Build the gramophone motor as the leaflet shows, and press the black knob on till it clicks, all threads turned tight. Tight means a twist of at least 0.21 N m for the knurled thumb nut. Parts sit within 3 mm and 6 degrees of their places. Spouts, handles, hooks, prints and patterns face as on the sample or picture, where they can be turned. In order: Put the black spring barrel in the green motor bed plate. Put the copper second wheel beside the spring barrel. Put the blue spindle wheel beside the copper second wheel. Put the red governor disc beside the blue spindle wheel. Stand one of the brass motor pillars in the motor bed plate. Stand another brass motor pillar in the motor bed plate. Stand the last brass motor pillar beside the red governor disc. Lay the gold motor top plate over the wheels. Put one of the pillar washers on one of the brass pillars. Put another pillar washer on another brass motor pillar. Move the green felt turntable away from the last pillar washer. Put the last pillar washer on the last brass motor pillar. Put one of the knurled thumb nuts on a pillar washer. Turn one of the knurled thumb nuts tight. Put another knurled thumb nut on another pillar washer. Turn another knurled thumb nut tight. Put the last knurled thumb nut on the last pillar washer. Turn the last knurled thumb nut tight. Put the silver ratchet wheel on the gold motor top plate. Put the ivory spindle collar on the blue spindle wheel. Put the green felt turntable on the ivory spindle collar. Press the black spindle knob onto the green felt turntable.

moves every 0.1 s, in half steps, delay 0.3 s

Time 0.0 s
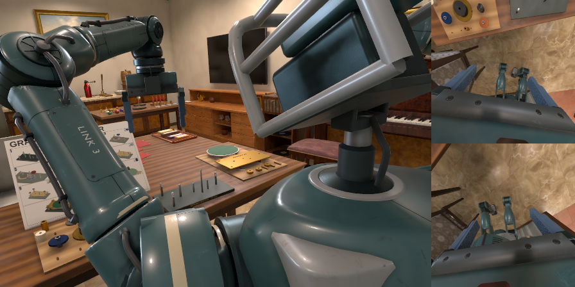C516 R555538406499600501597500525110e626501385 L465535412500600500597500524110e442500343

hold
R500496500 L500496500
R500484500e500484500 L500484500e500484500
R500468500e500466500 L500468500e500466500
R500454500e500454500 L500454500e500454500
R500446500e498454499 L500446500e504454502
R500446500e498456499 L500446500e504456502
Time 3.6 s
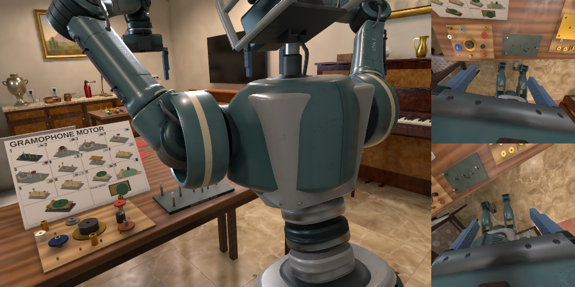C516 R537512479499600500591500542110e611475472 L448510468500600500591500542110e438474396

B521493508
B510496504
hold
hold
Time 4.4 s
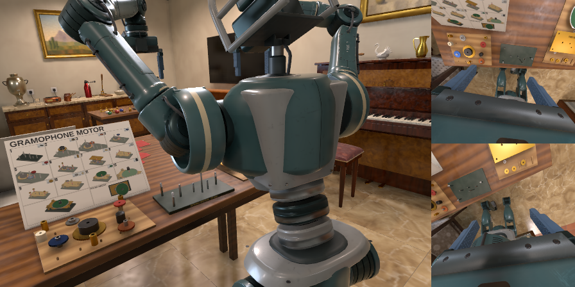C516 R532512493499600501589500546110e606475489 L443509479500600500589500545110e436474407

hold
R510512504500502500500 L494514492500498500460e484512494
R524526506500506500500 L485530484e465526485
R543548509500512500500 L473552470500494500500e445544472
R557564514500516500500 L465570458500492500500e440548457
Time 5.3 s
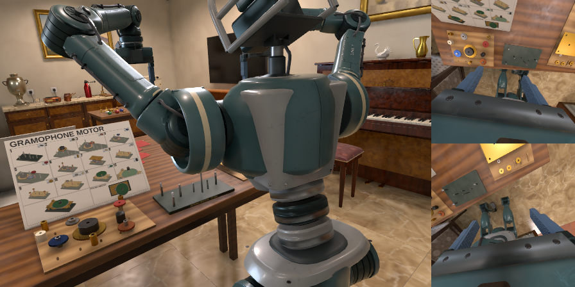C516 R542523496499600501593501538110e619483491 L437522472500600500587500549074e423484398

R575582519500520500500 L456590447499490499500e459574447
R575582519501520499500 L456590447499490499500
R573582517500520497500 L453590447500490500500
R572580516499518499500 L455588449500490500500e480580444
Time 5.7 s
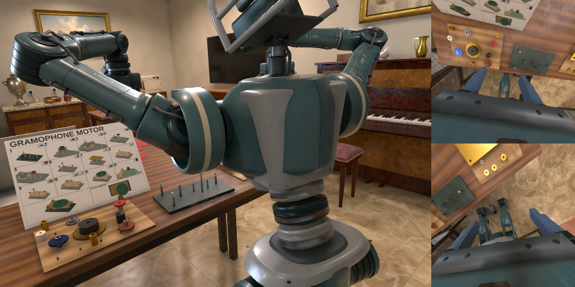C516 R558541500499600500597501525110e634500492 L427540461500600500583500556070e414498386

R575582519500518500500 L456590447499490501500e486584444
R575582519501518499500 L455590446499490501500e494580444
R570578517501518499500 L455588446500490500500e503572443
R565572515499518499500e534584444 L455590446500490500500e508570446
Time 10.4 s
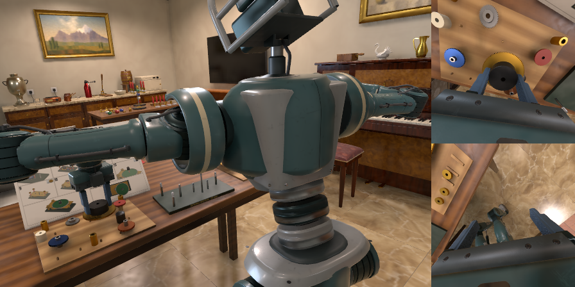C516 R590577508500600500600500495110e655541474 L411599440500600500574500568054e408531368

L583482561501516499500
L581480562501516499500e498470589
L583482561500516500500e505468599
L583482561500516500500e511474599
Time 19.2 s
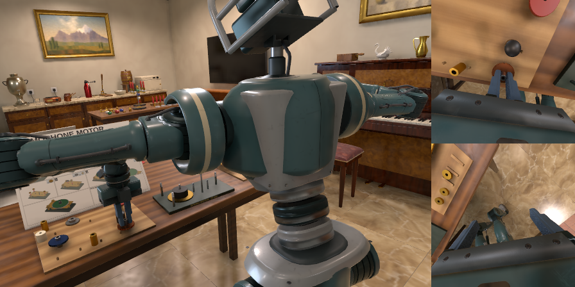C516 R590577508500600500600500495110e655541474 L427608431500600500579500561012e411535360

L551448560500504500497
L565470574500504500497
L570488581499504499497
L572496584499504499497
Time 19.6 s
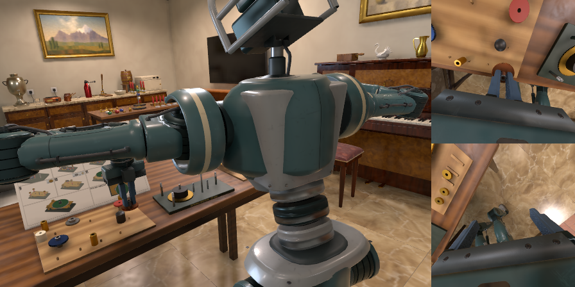C516 R590577508500600500600500495110e655541474 L434594439499600500580500559012e408531369

L573498587501504499497e503470632
L574498585501504499497e517474631
L572496584501504501497e527480626
L572496584500504500497e533486616
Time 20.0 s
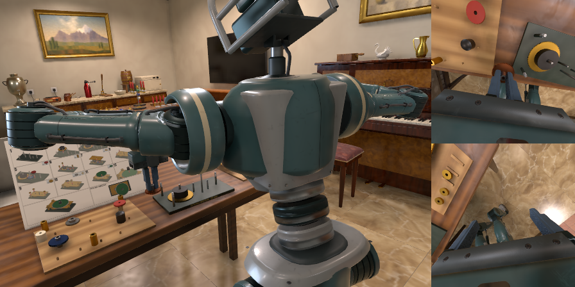C516 R590577508500600500600500495110e655541474 L449593456500600500582500557012e406524397

L570498584501504499497e541492607
L567502581501504499497e546498598
L560508570503504500497e547504585
L539518546501502501497e531512555
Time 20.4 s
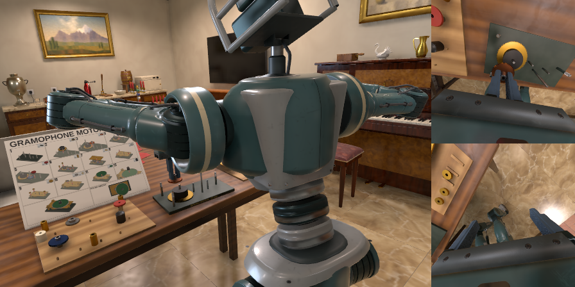C516 R590577508500600500600500495110e655541474 L464592474500600499584501555012e413521422

L518526522500500500497e516514527
L503522505501500499497e503508505
L499508501501500499497e500504500
L499498499500500500497
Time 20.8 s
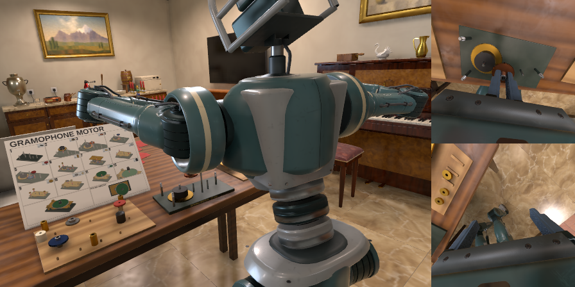C516 R591577508500600500600500495110e655540474 L474596485499600499584501554012e420523435

L499498499500500500506
hold
L501504499
L503508500
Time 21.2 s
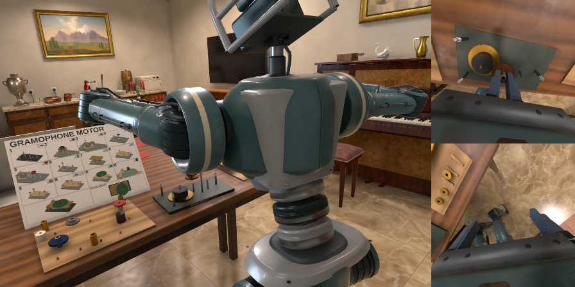C516 R590577508500600500600500495110e655541474 L473597485500600500584500554012e420523435

L503510500
L503510500
L501512499
L501512499
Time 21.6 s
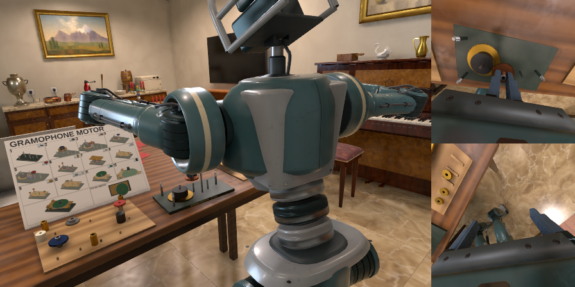C516 R591577508500600500600500495110e655541474 L474598485500600500584500554012e420524435

L500516500
L500520500
L500532500
L500538500
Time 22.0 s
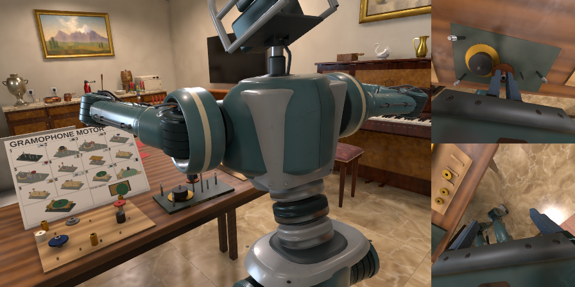C516 R590577508500600500600500495110e655541474 L474601484500600500584500554012e420526436

L500534500
L500522500
L500510500
hold
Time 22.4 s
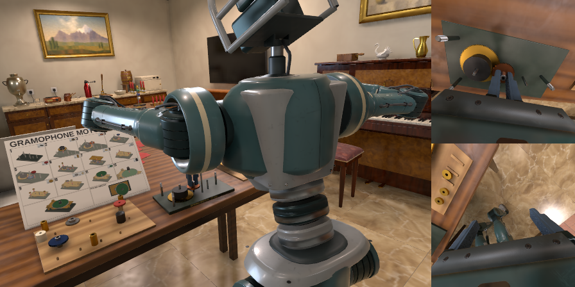C516 R590577508500600500600500495110e655541474 L474608484500600500584500554012e421530437

hold
hold
L500500500500502500510
hold
hold
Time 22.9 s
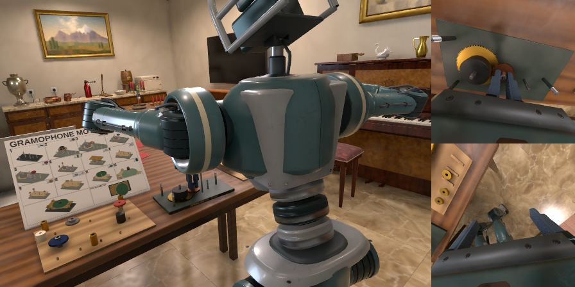C516 R591577508500600500600500495110e655541474 L474609484500600500584500554012e421530437

hold
L500492500
L500478500
L497456497e497468492
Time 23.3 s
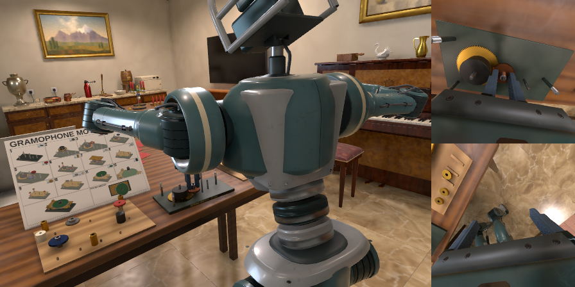C516 R590577508500600500600500495110e655541474 L474609485500600500585500553022e421531437

L493434493
L475430480500496500504
L451444462500494500500
L431466446500492500500
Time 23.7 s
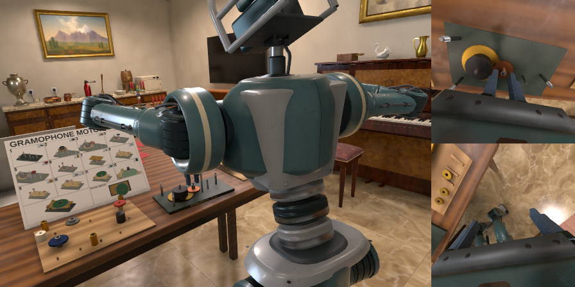C516 R591577508500600500600500495110e655541474 L473601484500600500585500553022e420525435

L422488438500490500500
L417502434499490501500
L416508432499490501500e469506397
L416508432500490500500
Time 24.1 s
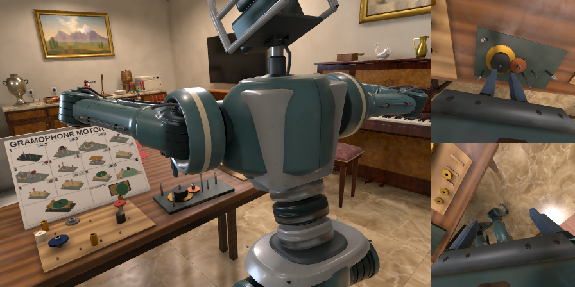C516 R590577508500600500600500495110e655541474 L461593474500600501582499558026e411522418

L416506432500490500500
L414508431499490501500
L414508431499490501500
L416506432499490501500
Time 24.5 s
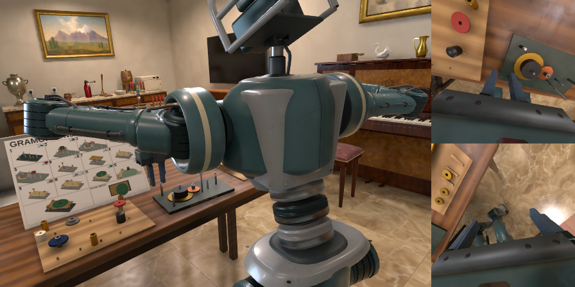C516 R591577508500600500600500495110e655541474 L443594460500600501577499563026e406525395

L414506434500492500500
L414506434500492500500
L416506432499490501500
L416506432499490501500
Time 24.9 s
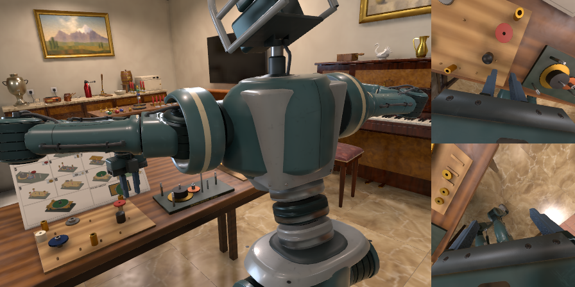C516 R591577508500600500600500495110e655541474 L425595445500600501573499569026e407530372

L416508432499490501500
L416508432499490501500
L414506434499490501500e529520453
L417508436500490500500
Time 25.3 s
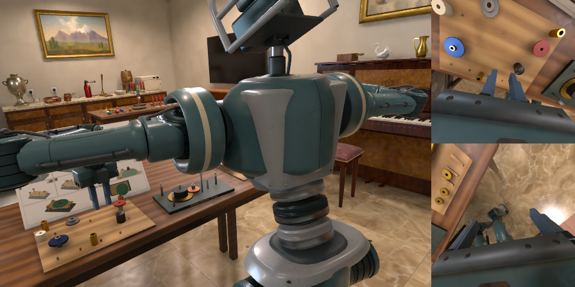C516 R591577508500600500600500495110e655541474 L407597431500600501568500574026e413535356

L425514440500492500500
L442522454499494501500
L467528473499496501500
L488524492
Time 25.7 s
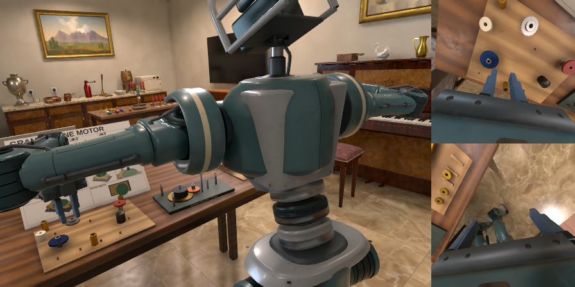C516 R590577508500600500600500495110e655541474 L390599418500600501563499578026e418538348

L499512499
hold
hold
hold
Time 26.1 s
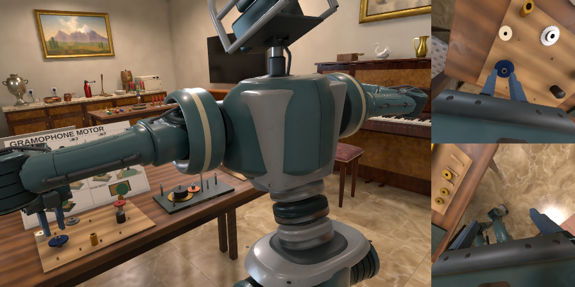C516 R590577508500600500600500495110e655541474 L385603414500600500561500579026e418538347

L500512503
L502524504
L502528504
L501526501
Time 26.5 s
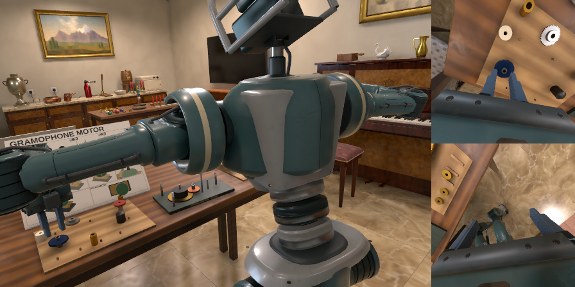C516 R591577508500600500600500495110e655541474 L386604414500600500561500579026e418538347

L500516500
L500506500
hold
L500500500500500500496
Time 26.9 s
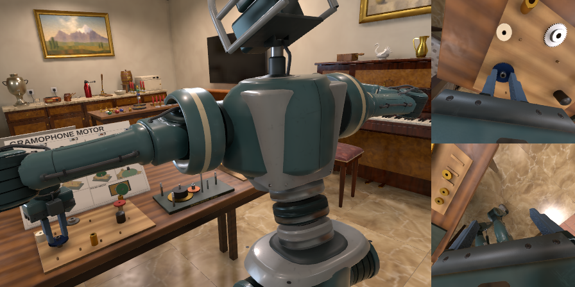C516 R590577508500600500600500495110e655541474 L386609415500600500561500579026e417538348

hold
L500500500500500500496
hold
L500500500500500500496
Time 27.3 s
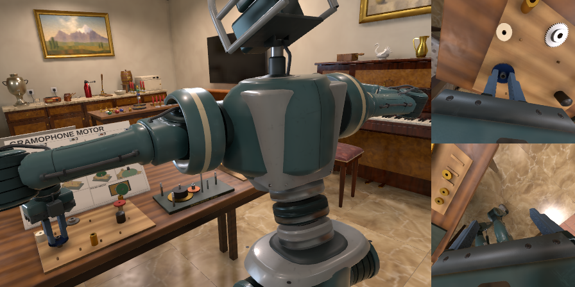C516 R590577508500600500600500495110e655541474 L386609415500600500561500579022e417538348

hold
L500500500500500500496
hold
L500500500500500500497
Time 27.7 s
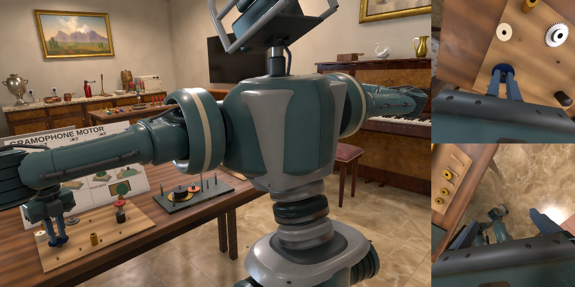C516 R591577508500600500600500495110e655541474 L386609415500600500561500579014e417538348

hold
L500500500500500500497
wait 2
L500484500
L504470504
L525460520500502500500
L550460537500504500500
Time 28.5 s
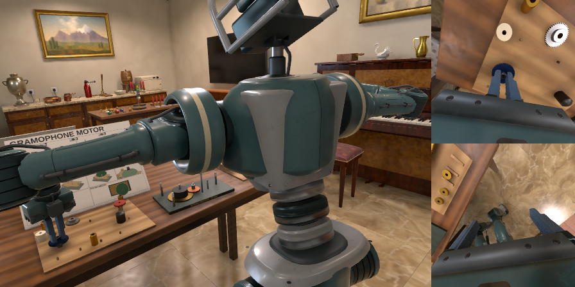C516 R590577508500600500600500495110e655541474 L386609415500600500561500579012e418538348

L571466550500506500500
L582472558500506500500
L585476561500506500500
L584476562501506499500
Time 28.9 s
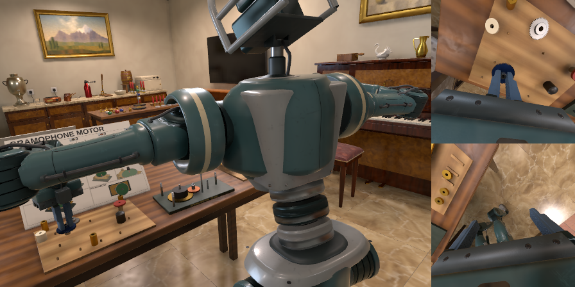C516 R590577508500600500600500495110e655541474 L395601421499600500563500577012e417537350

L587474562501508499500
L587474562501508499500
L587476562499506499500e474472576
L584476562499506499500e476462586
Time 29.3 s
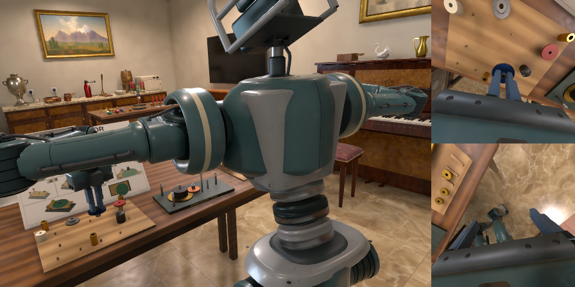C516 R590577508500600500600500495110e655541474 L413595434499600500567500574012e412534359

L584476562501506499500
L585476561501508499500
L587474559501508499500
L585474561500506500500
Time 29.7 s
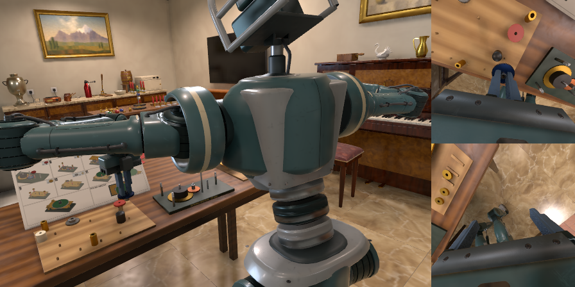C516 R590577508500600500600500495110e655541474 L431591447499600500570500571012e407528376

L587476562500506500500e510464611
L584476562501506499500e520462607
L584474562501506499500
L587474562501508499500
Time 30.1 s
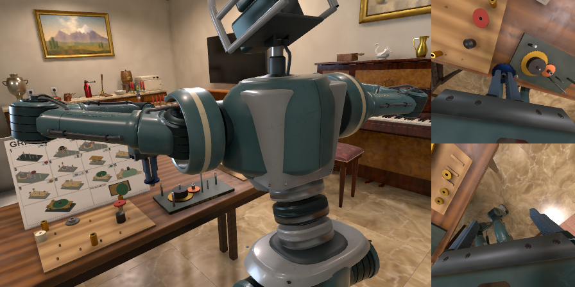C516 R590577508500600500600500495110e655541474 L449585460499600500574501568012e407521398

L587476562500508500500
L585478561500506500500
L580482558501506499500e553480585
L571490550501506499500
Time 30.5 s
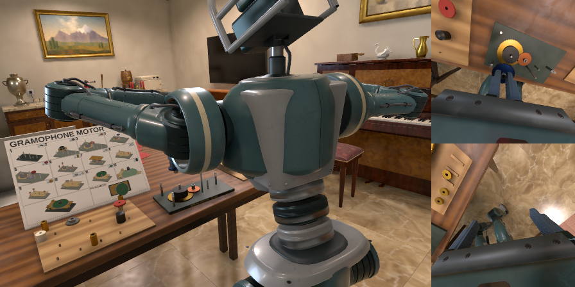C516 R590577508500600500600500495110e655541474 L467580472499600500577501564012e414515421

L546506533
L522522514500502500500
L504520504
hold
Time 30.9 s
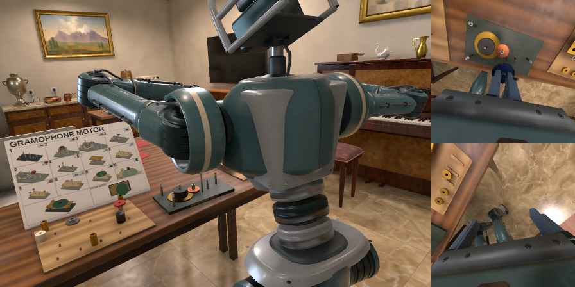C516 R591577508500600500600500495110e655541474 L482578482500600500579500561012e424512436

hold
hold
L499508499
L500516497
L500518497
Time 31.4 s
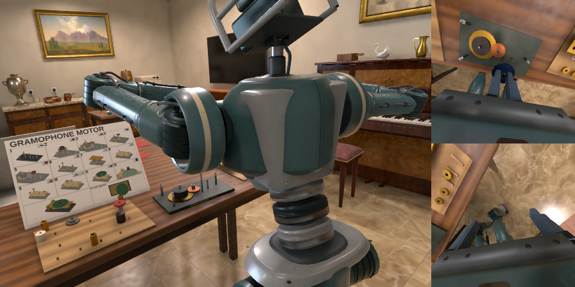C516 R591577508500600500600500495110e655541474 L482581483500600500580500561012e424514437

L501514499
L500512500
L500514500
L500524500
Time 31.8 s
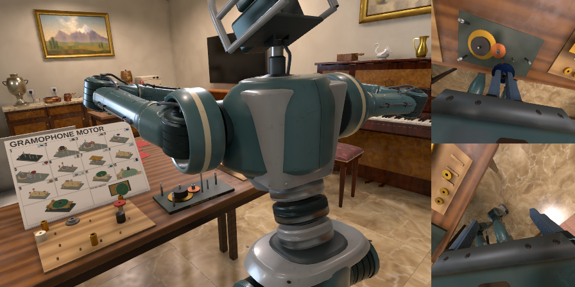C516 R590577508500600500600500495110e655541474 L482584483500600500580500561012e424515437

L500536500
L500546500
L500548500e503516508
L500550500e503516508
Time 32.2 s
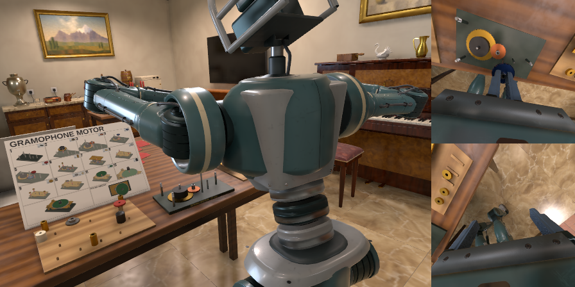C516 R591577508500600500600500495110e655541474 L482588483500600500580500561012e424518438

L500548500e503522508
L500548500
L501546499
L500536500
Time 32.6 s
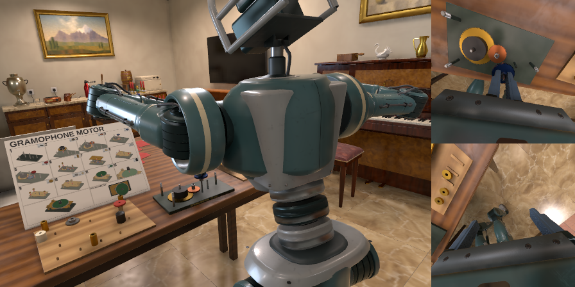C516 R591577508500600500600500495110e655541474 L482599483500600500580500561012e425522440

L499524499
L499512499
L500502500
hold
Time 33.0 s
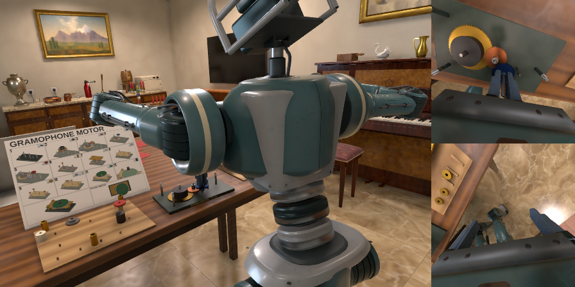C516 R591577508500600500600500495110e655541474 L482607483500600500579500561012e425527442

hold
L500502500500500500510
hold
hold
hold
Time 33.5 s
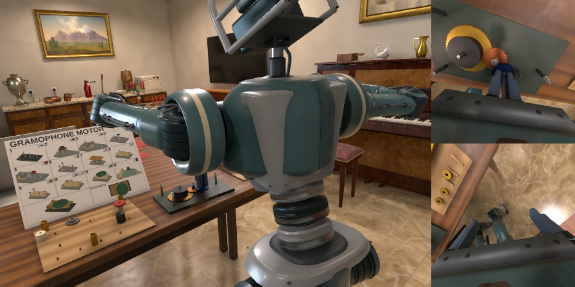C516 R591577508500600500600500495110e655541474 L482608483500600500579500561014e425527442

L500492500
L500476500
L500454500
L500432500
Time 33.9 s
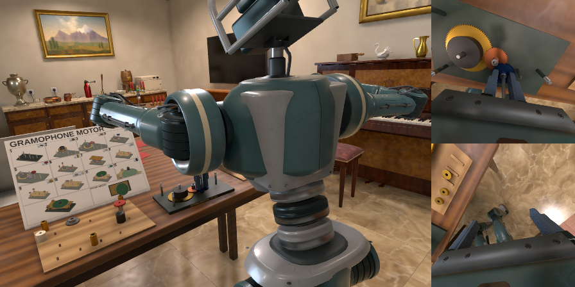C516 R590577508500600500600500495110e655541474 L482608483500600500579500561022e425527441

L493418499500500500532e490456481
L478418494e484456470
L454440485e472470453
L425474476e458490433
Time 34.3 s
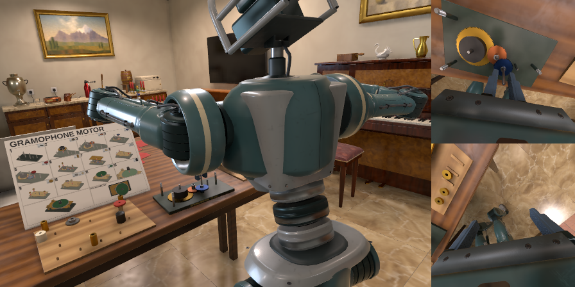C516 R591577508500600500600500495110e655541474 L482595482500600500580500561027e424521439

L406504470e452506422
L398522467
L399528469
L399530469
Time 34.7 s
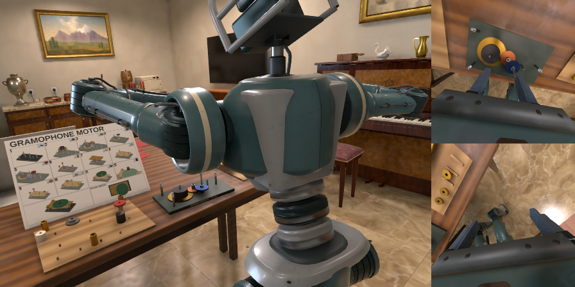C516 R591577508500600500600500495110e655541474 L468588478500600500579500561054e416517426

L399530469
L398530467e479518425
L398530467e485518430
L398530467e489516434
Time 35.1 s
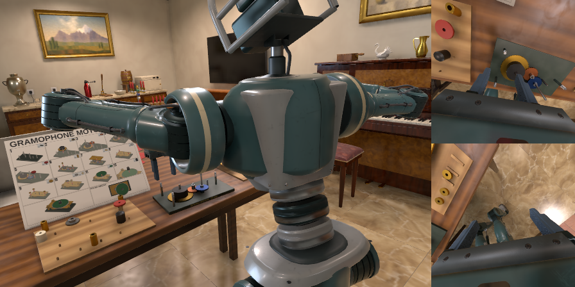C516 R591577508500600500600500495110e655541474 L447594472500600500580500561054e408523409

L402530468
L406528472
L422524476
L444516482
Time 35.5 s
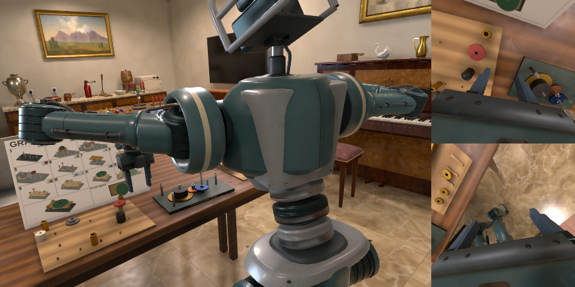C516 R590577508500600500600500495110e655541474 L426600465501600500580499561054e406527395

L468508490
L487504496
hold
hold
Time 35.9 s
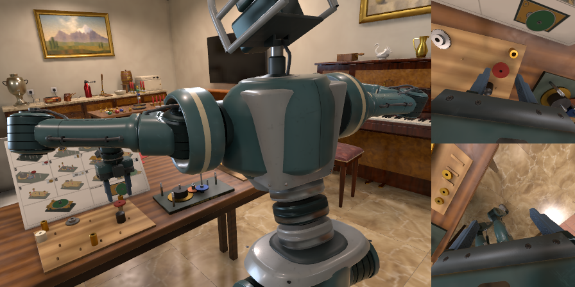C516 R590577508500600500600500495110e655541474 L413604461500600500579500561054e405529389

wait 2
L504510498
L505520497
L504526498
L501526499
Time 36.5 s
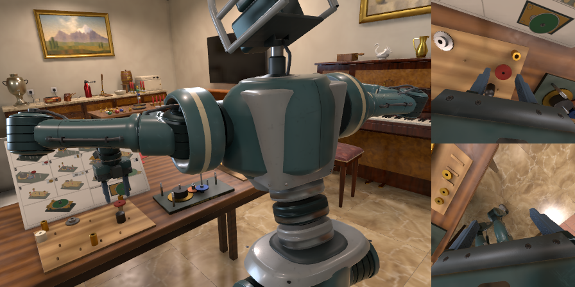C516 R591577508500600500600500495110e655541474 L413604461500600500579500561054e405529389

L500518500
hold
hold
L500498500500500500496
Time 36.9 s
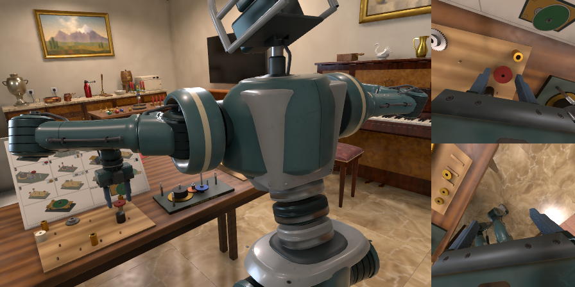C516 R590577508500600500600500495110e655541474 L414609461500600500579500561054e405531389

hold
L500500500500500500496
hold
L500500500500500500496
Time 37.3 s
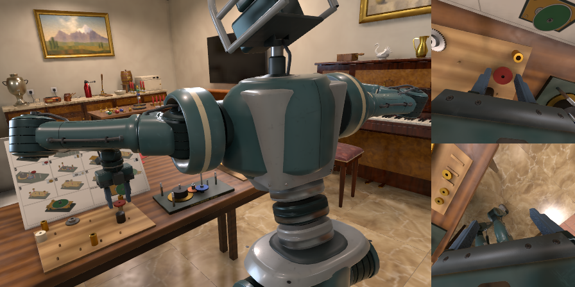C516 R590577508500600500600500495110e655541474 L413609461500600500579500561050e405531390

hold
L500500500500500500496
hold
L500500500500500500496
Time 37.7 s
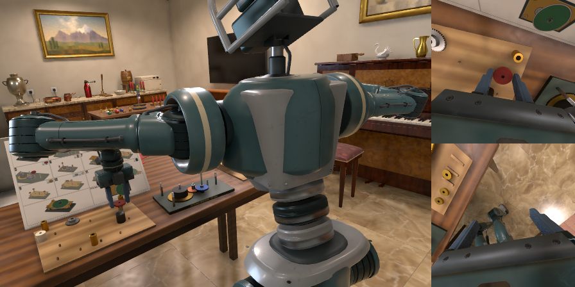C516 R590577508500600500600500495110e655541474 L413609461500600500579500561043e405531390

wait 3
L500484500
L506468503500502500500
L532456512500506500500e500480506
L558456522500512500500e501476525
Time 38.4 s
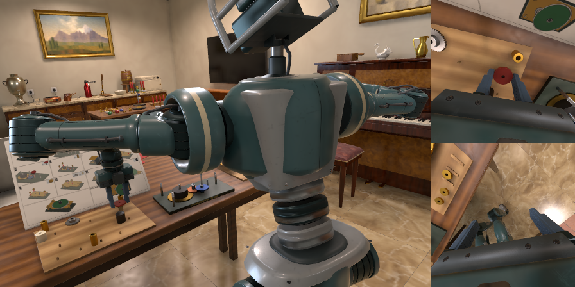C516 R590577508500600500600500495110e655541474 L413608461500600500579500561039e405531389

L580458534500516500500e504474547
L593464538500518500500
L597464539500520500500
L600464539500520500500
